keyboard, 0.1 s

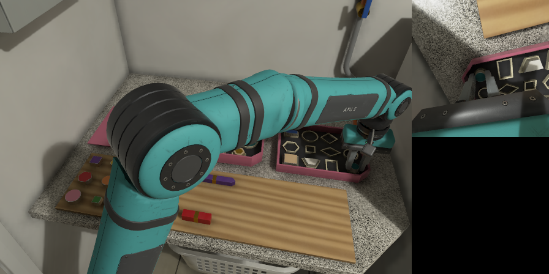R 388 647 584, 0 100 0, -98 0 21, 22. Camera 678, -2 68 74, 100 2 0

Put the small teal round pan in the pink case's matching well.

> x7
